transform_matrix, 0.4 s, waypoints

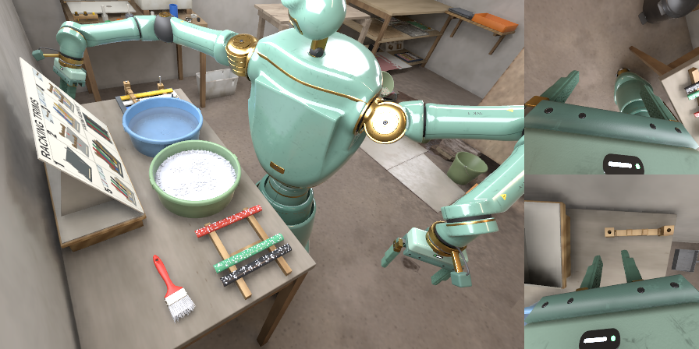R 471 -691 907, 38 -5 -92, -7 -100 2, 35. L 300 470 936, 1 0 -100, 34 -94 0, 110. Base. Camera 817 303 1520, -62 -34 -70, -59 79 15
right matrix: 0.923 -0.070 0.378 0.471 -0.055 -0.997 -0.050 -0.691 0.380 0.025 -0.925 0.907; gripper: 0.035
left matrix: 0.941 0.337 0.009 0.300 0.337 -0.941 0.000 0.470 0.008 0.003 -1.000 0.936; gripper: 0.110
base: 0.000 0.000 0.000

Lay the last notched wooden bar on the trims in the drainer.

right matrix: 0.868 -0.256 0.426 0.506 -0.233 -0.967 -0.106 -0.694 0.439 -0.008 -0.898 0.907
left matrix: 0.941 0.337 0.008 0.300 0.337 -0.941 0.000 0.470 0.008 0.003 -1.000 0.936
